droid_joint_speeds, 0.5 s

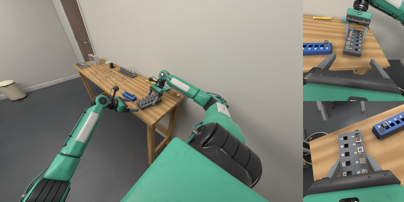R joints 19 68 -7 90 -77 91 -71, 531 -506 23, 13 57 -81, 98 -22 0, 79. L joints 57 -17 -53 63 77 -64 135, 558 -357 57, -16 -84 -52, -98 19 -1, 110. Torso joints 521. Camera 114 -67 503, 53 -57 -62, -73 -68 0

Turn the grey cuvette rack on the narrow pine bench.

[0.03, -0.03, -0.02, -0.01, -0.01, 0.02, -0.03, 0.37, 0.01, 0.01, -0.02, 0.00, 0.02, 0.01, 0.00, 0.00, -0.001]
